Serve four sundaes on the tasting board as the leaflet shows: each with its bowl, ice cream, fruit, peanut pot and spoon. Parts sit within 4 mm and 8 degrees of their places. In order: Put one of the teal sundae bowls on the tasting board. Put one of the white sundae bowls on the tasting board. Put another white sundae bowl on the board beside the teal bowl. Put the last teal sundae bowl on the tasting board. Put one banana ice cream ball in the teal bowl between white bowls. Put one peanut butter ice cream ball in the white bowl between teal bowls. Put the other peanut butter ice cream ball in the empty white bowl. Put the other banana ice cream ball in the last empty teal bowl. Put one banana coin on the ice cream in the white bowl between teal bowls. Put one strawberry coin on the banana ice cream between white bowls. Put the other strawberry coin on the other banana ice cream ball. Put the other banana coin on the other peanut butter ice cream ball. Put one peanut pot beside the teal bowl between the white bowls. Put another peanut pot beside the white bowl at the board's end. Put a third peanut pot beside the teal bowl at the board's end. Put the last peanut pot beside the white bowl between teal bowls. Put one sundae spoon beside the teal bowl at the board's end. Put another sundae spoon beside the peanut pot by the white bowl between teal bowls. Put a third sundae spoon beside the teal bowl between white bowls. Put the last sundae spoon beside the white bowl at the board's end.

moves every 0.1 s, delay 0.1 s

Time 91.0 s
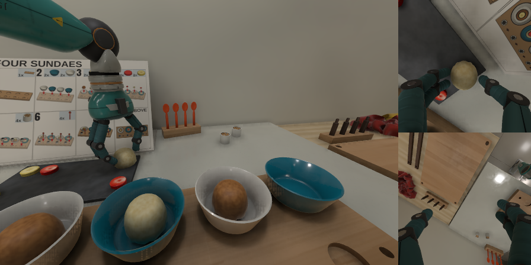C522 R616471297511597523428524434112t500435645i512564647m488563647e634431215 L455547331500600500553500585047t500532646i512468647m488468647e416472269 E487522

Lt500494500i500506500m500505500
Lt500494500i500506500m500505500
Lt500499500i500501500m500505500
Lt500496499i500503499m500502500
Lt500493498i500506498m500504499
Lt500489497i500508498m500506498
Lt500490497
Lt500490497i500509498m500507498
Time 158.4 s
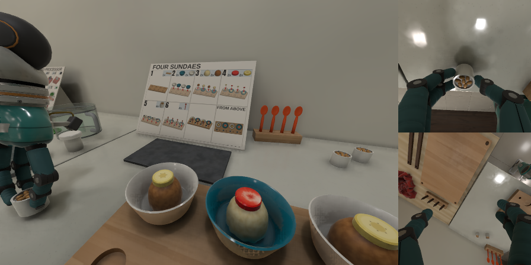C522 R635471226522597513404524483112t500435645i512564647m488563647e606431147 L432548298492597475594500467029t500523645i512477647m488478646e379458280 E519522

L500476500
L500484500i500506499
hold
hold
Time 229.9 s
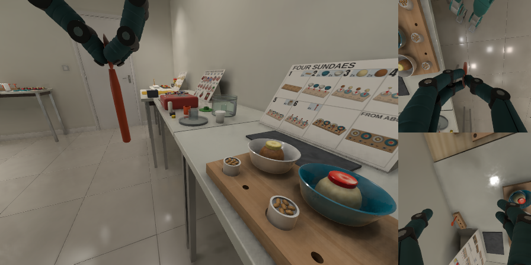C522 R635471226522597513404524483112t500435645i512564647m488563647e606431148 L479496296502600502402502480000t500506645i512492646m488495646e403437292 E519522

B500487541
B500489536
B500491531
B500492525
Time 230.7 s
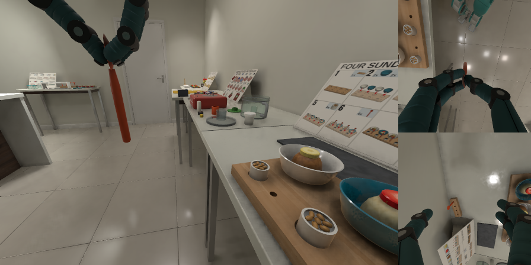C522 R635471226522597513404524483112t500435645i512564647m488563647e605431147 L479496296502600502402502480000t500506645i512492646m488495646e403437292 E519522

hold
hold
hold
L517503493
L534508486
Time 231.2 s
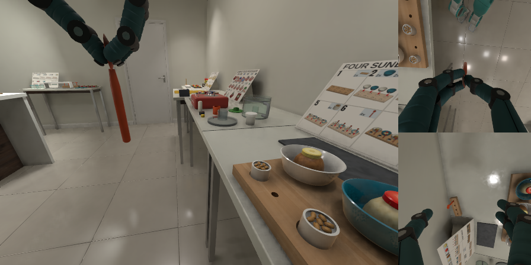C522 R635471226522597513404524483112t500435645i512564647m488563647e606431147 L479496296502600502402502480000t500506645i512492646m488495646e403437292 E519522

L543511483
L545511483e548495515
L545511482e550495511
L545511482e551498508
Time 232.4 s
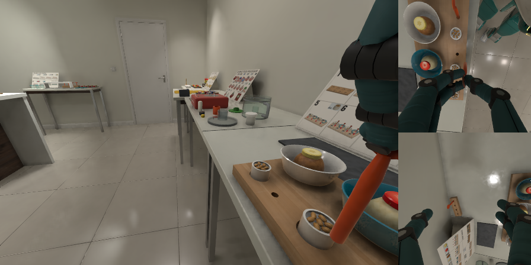C522 R635471226522597513404524483112t500435645i512564647m488563647e606431148 L539511273501600501402501479000t500506645i512492646m488495646e471440297 E519522

L513509495
L504503499
hold
hold
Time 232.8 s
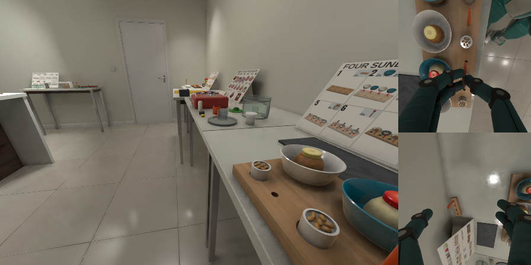C522 R635471226522597513404524483112t500435645i512564647m488563647e606431147 L544515270502600501402502479000t500506645i512492646m488495646e475441296 E519522

L497509502500499499500
L495517504
L496517503501500499500
L499513501
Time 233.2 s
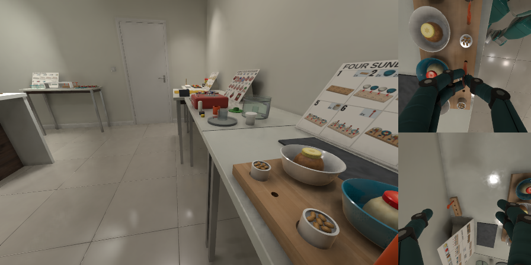C522 R635471226522597513404524483112t500435645i512564647m488563647e606431147 L542519272503600501402503478000t500506645i512492646m488495646e473444298 E519522

L500509500
L500507500
L500506500
L500506500
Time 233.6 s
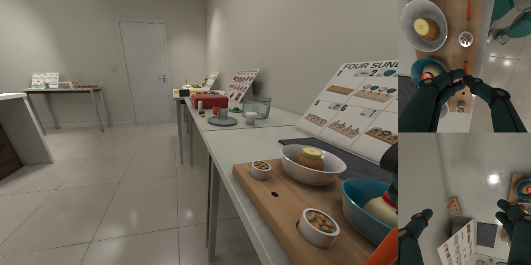C522 R635471226522597513404524483112t500435645i512564647m488563647e606431147 L542523272503600502402504478000t500506645i512492646m488495646e474446298 E519522

L500505500
L500505500
Lt500485492m500518490
hold
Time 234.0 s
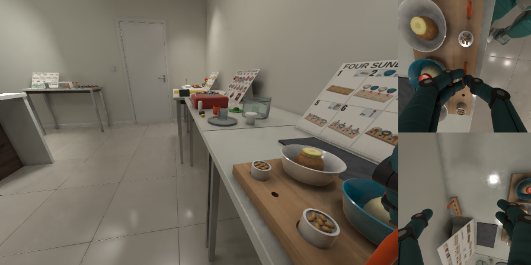C522 R635471226522597513404524483112t500435645i512564647m488563647e606431147 L542526272503600502402504478000t500506645i512492646m488495646e474447298 E519522

L500500500
hold
L500501500
L501503500499500500500
L501506500
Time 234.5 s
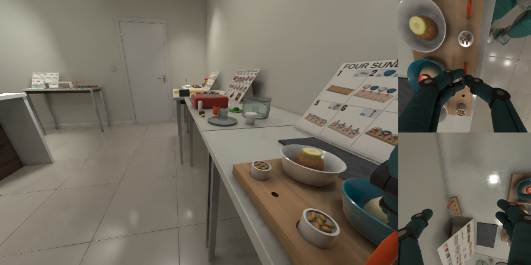C522 R635471226522597513404524483112t500435645i512564647m488563647e606431147 L543526272503600502402503478000t500507645i512492646m488495646e474447299 E519522

L500507500
L500507500
L500505500
L500503500
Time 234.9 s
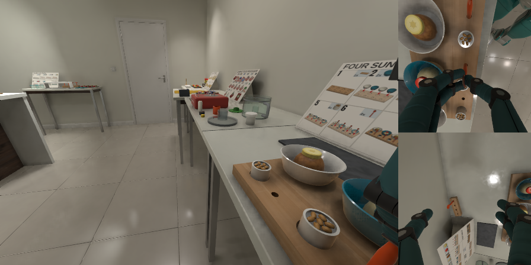C522 R635471226522597513404524483112t500435645i512564647m488563647e606431147 L543529272503600501402503478000t500507645i512492646m488495646e475449299 E519522

L500502500
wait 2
Lt500492497i500506498m500509496
Lt500501500i500501500m500501500
Lt500502500i500499500m500499500
Lt500502500i500497500m500497500
Lt500503500i500496500m500496500
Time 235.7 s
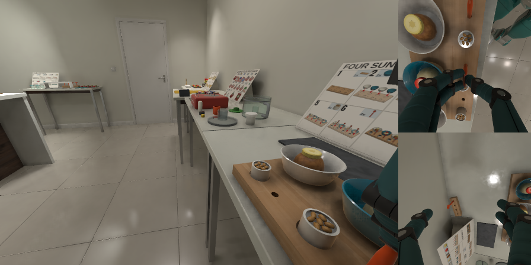C522 R635471226522597513404524483112t500435645i512564647m488563647e606431148 L543529272503600501402503478000t500509645i512491646m488494646e475449299 E519522

Lt500507500i500492500m500491500
Lt500507500m500492500
Li500497500
hold
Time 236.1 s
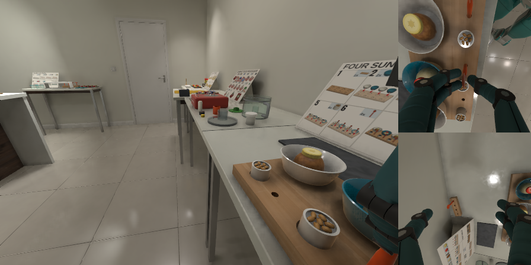C522 R635471226522597513404524483112t500435645i512564647m488563647e606431147 L543530272503600501402503478013t500515645i512484646m488486646e475449299 E519522

hold
hold
hold
L501499500499493502500i500499500
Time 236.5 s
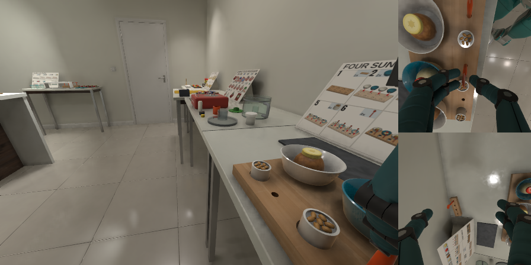C522 R635471226522597513404524483112t500435645i512564647m488563647e606431147 L543530272503600501402503478015t500517645i512485646m488485646e475449299 E519522

L501498501498488504500e505496496
L501498501499491503500
hold
hold
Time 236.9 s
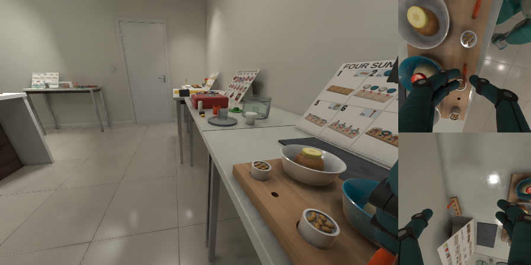C522 R635471226522597513404524483112t500435645i512564647m488563647e606431147 L543529272499600500406499466015t500517645i512484646m488485646e477448298 E519522

hold
Lt500495500i500504500m500504500
hold
Lt500495500m500504500
Lt500495500i500504500m500504500
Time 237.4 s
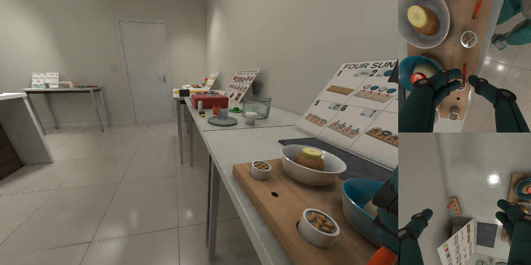C522 R635471226522597513404524483112t500435645i512564647m488563647e606431147 L543529272499600500406499466010t500513645i512486646m488487646e477448298 E519522

Lt500495500i500504500m500504500
Lt500495500i500504500m500504500
Lt500496500i500504500m500504500
Lt500500499i500504500m500505500
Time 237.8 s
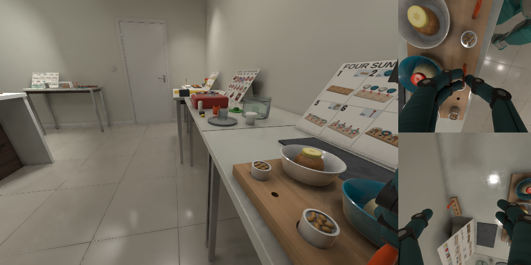C522 R635471226522597513404524483112t500435645i512564647m488563647e606431147 L543529272499600500406499467001t500508646i512490646m488491646e477448298 E519522

Lt500497498i500501499m500502499
Lt500493497i500504498m500504498
Lt500488495i500506497m500505497
Lm500506497
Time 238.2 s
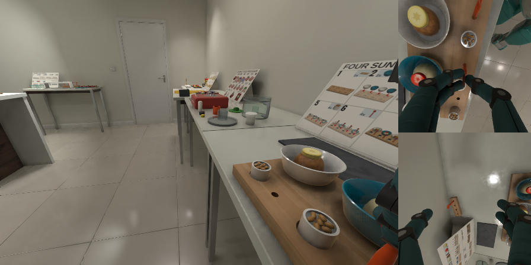C522 R635471226522597513404524483112t500435645i512564647m488563647e606431147 L543529272499600500406499467000t500508645i512491646m488493646e477448298 E519522

Li500507497m500507497
L500500500500504499500m500508497
L500500500500510499500
L500500500500511499500
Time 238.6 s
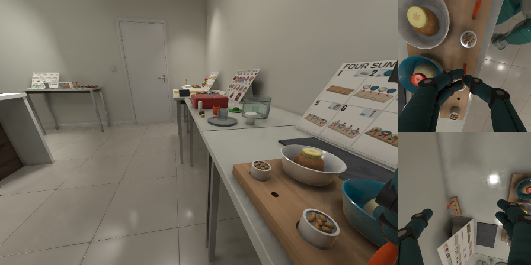C522 R635471226522597513404524483112t500435645i512564647m488563647e606431147 L543529272500600500404500471000t500506645i512491646m488492646e476449298 E519522

L500500500500506500500
hold
hold
Lt500493497i500506498m500506498
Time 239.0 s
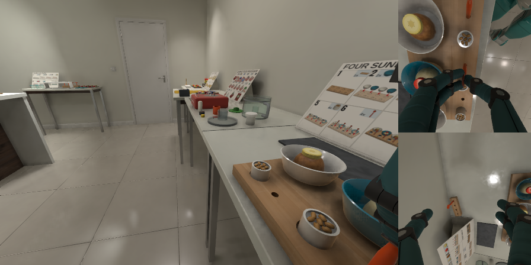C522 R635471226522597513404524483112t500435645i512564647m488563647e606431147 L543529272500600500402500478000t500506645i512491646m488492646e476449298 E519522

Lt500498499i500502499m500502499
Lt500501500i500499500m500499500
Lt500502500i500498500m500498500
Lt500503500i500497500m500497500
Lt500504500i500496500m500496500
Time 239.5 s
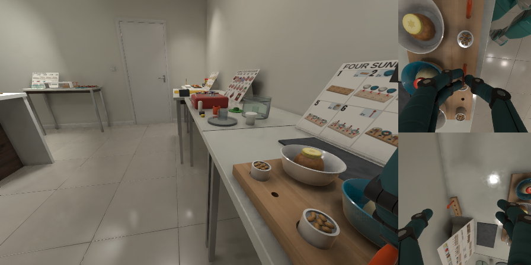C522 R635471226522597513404524483112t500435645i512564647m488563647e606431147 L543529272500600500402500478001t500509645i512489646m488490647e476449298 E519522

Lt500508500i500493500m500493500
Li500496500m500495500
Lt500505500
hold
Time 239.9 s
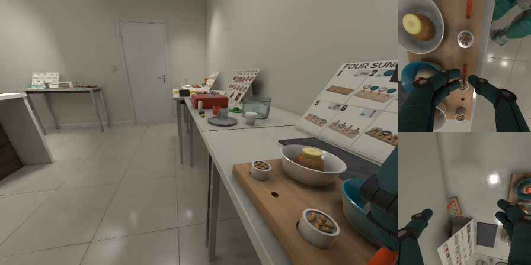C522 R635471226522597513404524483112t500435645i512564647m488563647e606431147 L543529272500600500402500478014t500516645i512484646m488485647e476449298 E519522

hold
hold
E492500
E471500
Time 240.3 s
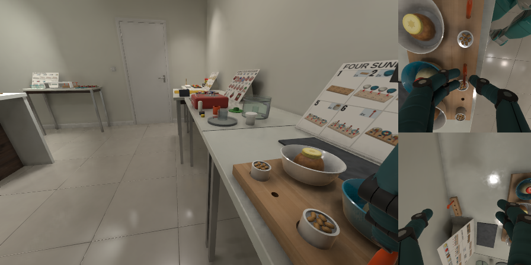C522 R635471227522597513404524483112t500435645i512564647m488563647e606431148 L543529272500600500403500478015t500517645i512484646m488484647e476449298 E519522

E440500
E407500
E381500
E365500
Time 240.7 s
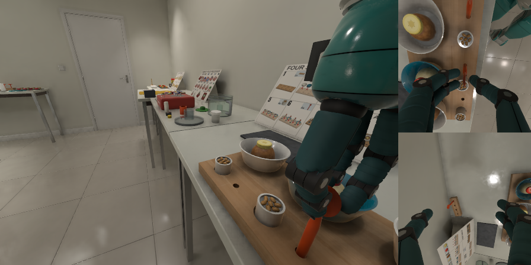C522 R628471271516597520416524451112t500435645i512564647m488563647e628431188 L526529283500600500416500446015t500517645i512484646m488484647e454449285 E499522

E363500
E375500
E399500
E433500
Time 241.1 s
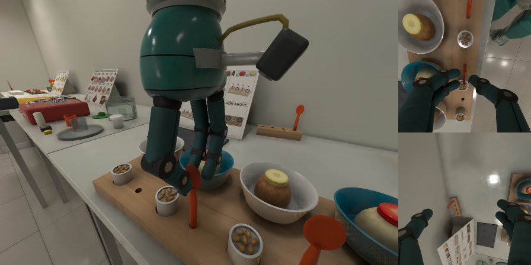C522 R592471327504597525450524417112t500435645i512564647m488563647e632431253 L497529287500600500452500412015t500517645i512484646m488484647e434449254 E470522

hold
hold
hold
hold
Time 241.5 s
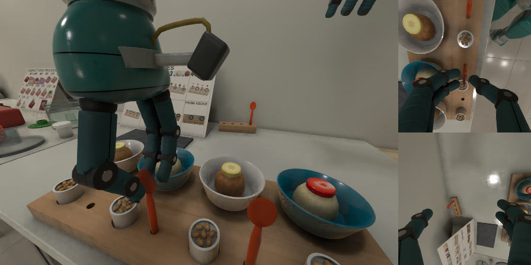C522 R574471340500597525465524409112t500435645i512564647m488563647e627431275 L487529285500600500468500405015t500517645i512484646m488484647e430449242 E460522

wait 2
R500500501500499500500t500502500m500499500 L500499500
R499503504500492500500t500511500i500492500m500491500 L500494500
R498507508499485500500t500513500i500489500m500488500 L500488500
R497508510498482500500i500489500m500488500 L499483499
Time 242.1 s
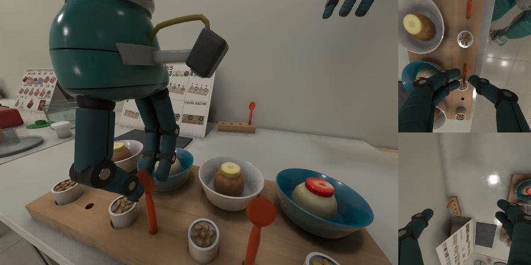C522 R573472342498597525473524407102t500440646i512560647m488559647e627432277 L487527285500600500468500405015t500517645i512484646m488484647e430448241 E460522

R497509510498482499500t500506500i500489500m500488500 L497479497500499500500
R497509510499482499500t500504500i500489500m500488500 L494481494500493500500
R497509510499482500500t500504500i500489500m500488500 L491487491499487500500
R496508510499482500500t500506500i500489500m500488500 L489491490499483500500
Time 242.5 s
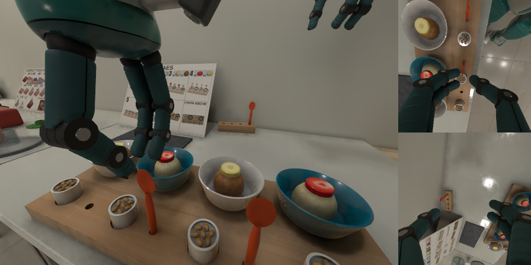C522 R572475346493597521497521402082t500448646i512549647m488546647e627434280 L486520284500600500473500404015t500517645i512484646m488484647e429444239 E460522

R496509510499482499500t500508500i500488500m500488500 L488492489499482501500
R497509511499481499500t500509500i500488500m500488500 L488494488498482501500e493488488
R497509511499482499500t500509500i500488500m500488500 L487495487498482500500
R497509510499482499500t500511500i500488500m500488500 L487494487499482500500
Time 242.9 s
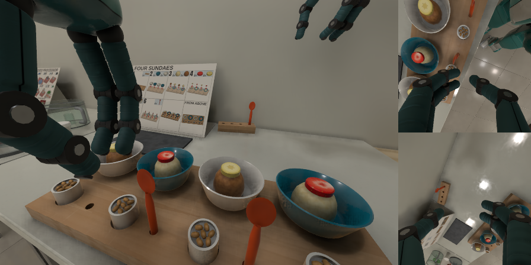C522 R570480351487598516528519406057t500458646i512534647m488531647e626438287 L480516278500600499502499400015t500517645i512484646m488484647e424439232 E460522

R496509510499482498500t500512500i500487500m500494500 L487494487499482500500
R496508510500482498500t500512500i500494500m500495500 L487494488498482500500
R497509510500482499500t500512500i500494500m500496500 L487494488498482500500
R497509510499482499500t500501500m500498500 L487494487499482500500
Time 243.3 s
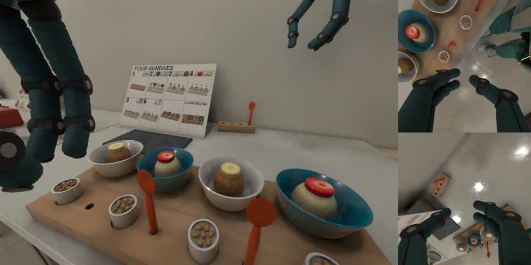C522 R568484355485598511553518417034t500471646i512522647m488522647e624441293 L474514272501600497530497405015t500517645i512484646m488484647e419436226 E460522

R497509510499482498500t500503499i500494499m500495499 L487494487499482500500e493489484
R496509510500482498500t500503500i500499500m500499500 L487494488498481500500
R496509510500482499500t500506499i500497499m500497499 L487494488498481500500
R497508510499482499500t500502500i500501500m500501500 L487494487499482500500
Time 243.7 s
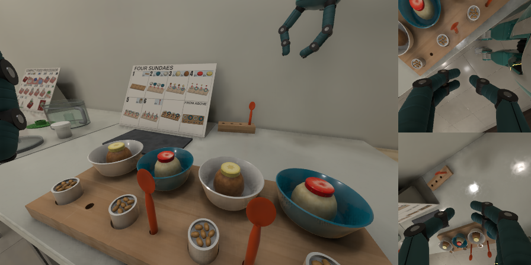C522 R567487359485599507572516433026t500475645i512518647m488518646e621444297 L469511268502600496553496415015t500517645i512484646m488484647e416432220 E460522

R497509510499482498500t500501500i500500499m500499500 L487495487499482500500
R496509511500482498500t500503499i500498499m500497499 L487495488499482500500
R496509511500481498500t500501500i500501500m500500501 L487494488499482500500
R496508510501482498500t500503500i500498500m500498500 L487494487498482499500
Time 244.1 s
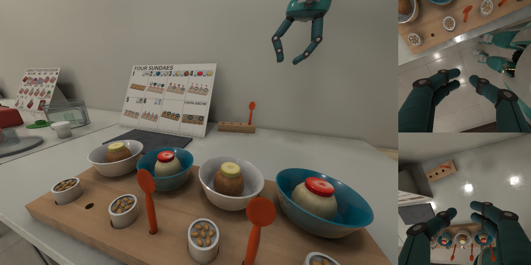C522 R566491364485599501588514455022t500478645i512517646m488517646e618448304 L464509262503600496574495433015t500517645i512484646m488484647e412430212 E460522

R496508510501482498500t500506499i500496499m500496499 L487494487498482499500e494493480
R496509510500482498500t500500501i500502501m500502500 L487494487499482500500
R496509510500482499500t500499501i500503501 L487494488499482500500
R496508510501482499500 L487494488499482499500
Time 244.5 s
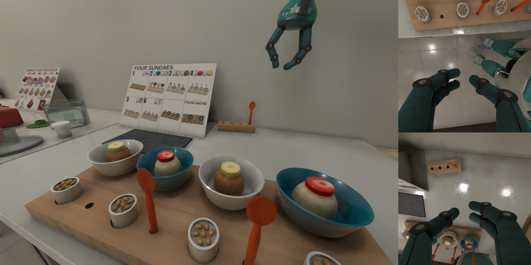C522 R564495369488599497598511485017t500482645i512516646m488516646e613453311 L457505255506600495591493460015t500517645i512484646m488484647e409426201 E460522

R496509510501482498500 L487494487499482499500
R496509510501482498500 L487494487499482499500
R496509510500482498500 L487495487499482499500
R497509510500482498500e489505509 L487494487499482500500e498496477
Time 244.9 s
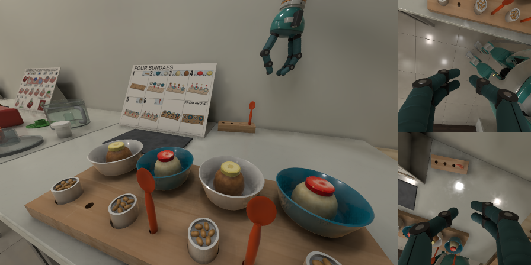C522 R562499373491600496599509513021t500480646i512519647m488519646e608457316 L451503250509600496599491487015t500517645i512484646m488484647e406426190 E460522

R496509510501482499500 L487494488499482500500e498496476
R496508510502481499500 L487494487500482499500e499499477
R496510510501481498500 L486495487500482499500
R496509510501482499500 L486494488499482499500
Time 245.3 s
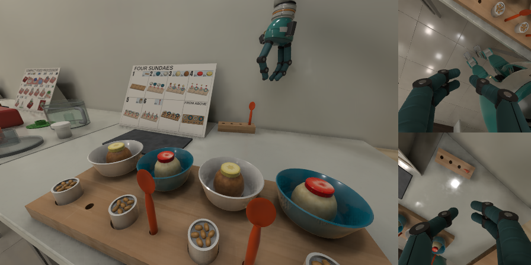C522 R561503377494600495592508538021t500480646i512519647m488519646e605459319 L446501245510599498599490511015t500517645i512484646m488484647e405426182 E460522

R496508510501482499500 L487494487499482499500
R497508510501482499500 L488494487500482499500
R497508509502482499500 L487494487500482499500
R496508510502482499500 L487494487499482499500
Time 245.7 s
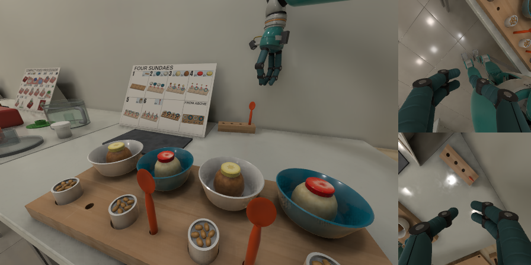C522 R559507381497600495578506562021t500480646i512519647m488519646e600462322 L441498239512599501592488538015t500517645i512484646m488484647e404427171 E460522

R496508509501483499500 L488495488499483500500
R498505506501490499500 L493497493500490500500
R500502502 L498499498500497500500
hold
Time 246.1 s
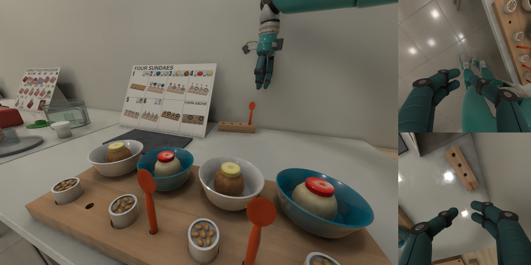C522 R558510385499600496562504578021t500480646i512519647m488519646e597464324 L436496234513599504580487558015t500517645i512484646m488484647e404429162 E460522

R500500500500500500500
R499501501500498500500 L499500499500499500500
R498505504500492500500 L494497495500492500500
R497509507501485500500 L490494490500485499500e503503481
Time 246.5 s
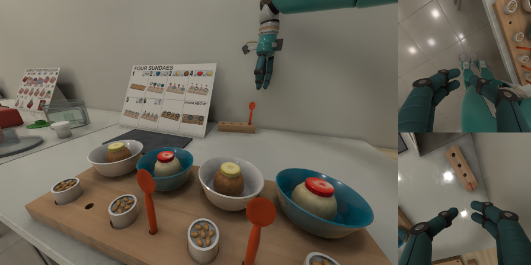C522 R558510385499600497561503579021t500480646i512519647m488519646e596464324 L436496234512599504580488559015t500517645i512484646m488484647e404429162 E460522

R496510509501482500500 L488494487500482499500e504504477
R496508510501482500500 L487494487500482499500
R496510510501481499500 L487495487500482499500
R497508509502482500500 L487494487501482500500
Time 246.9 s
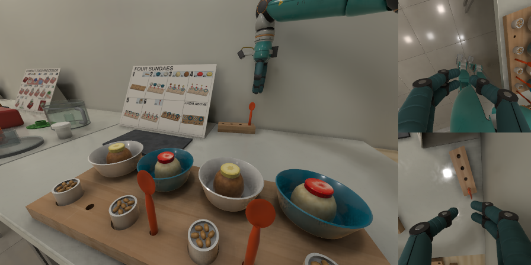C522 R556515390499600498536502593021t500480646i512519647m488519646e592467326 L430493228512599508559486579015t500517645i512484646m488484647e405433150 E460522

R497512507502486500500 L487494487500482500500
R498515506501489500500 L487494487500482499500
R499511504 L487494487501482499500
L487494487500481500500
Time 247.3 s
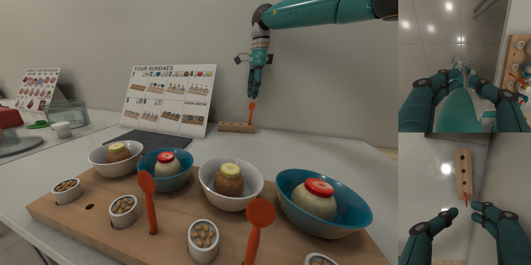C522 R555520393500600499517501599021t500480646i512519647m488519646e590470327 L424491223511599512535485592015t500517645i512484646m488484647e407438141 E460522

R500500500501500500500 L488494487500481500500
L488494487501482500500
L487494487501482500500
L487494487500482500500
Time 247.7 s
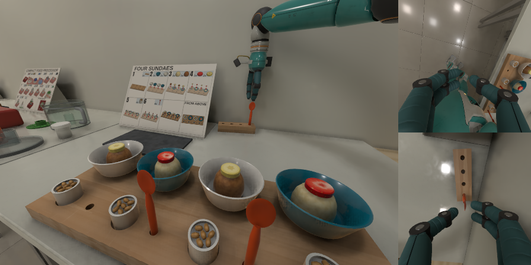C522 R555521393500600500517500599021t500480646i512519647m488519646e590470327 L419488217507598516507483598015t500517645i512484646m488484647e409443133 E460522

L487494488500482499500
L487494488501482500500
L488495487501482500500
L488494487500482500500
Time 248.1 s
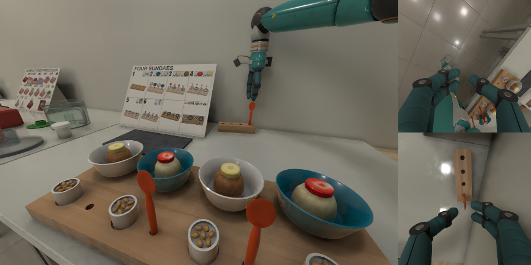C522 R555521393500600500517500599021t500480646i512519647m488519646e590470327 L413485211503598519480482596015t500517645i512484646m488484647e411448128 E460522

L487494487500482500500e502511492
R500500500 L488495488501482500500
L488494488501482500500
L487494487500482500500
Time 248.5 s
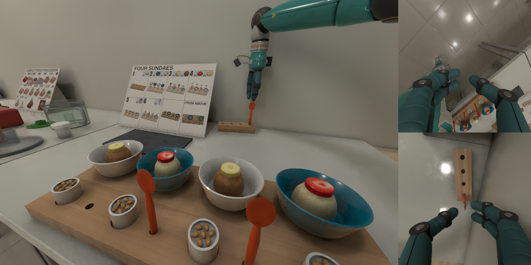C522 R555520393500600500517500599021t500480646i512519647m488519646e590469327 L408483206498598520457481588015t500517645i512484646m488484647e412451125 E460522

L488494487500482500500
L488494487501482501500
L487494488501482501500
L487494488500482500500
